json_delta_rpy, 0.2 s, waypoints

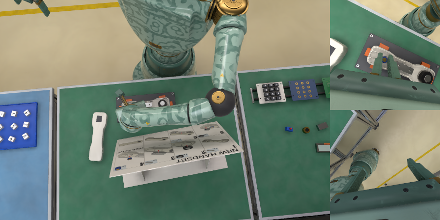R 295 -414 259, 0 0 -100, 0 -100 0, 110. L 439 27 50, -35 -32 -88, -67 74 0, 14. Base. Camera 639 271 1100, -22 -10 -97, -41 91 0

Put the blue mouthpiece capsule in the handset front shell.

{"right": {"position": {"x": 0.8, "y": -0.4, "z": -0.4}}, "left": {"position": {"x": 3.2, "y": -1.8, "z": -3.4}, "rotation": {"roll": 0.0, "pitch": -0.2, "yaw": 0.0}, "grip": 0.00}, "base": {"forward": 0.1, "left": 0.0, "turn_left": 0.0}}
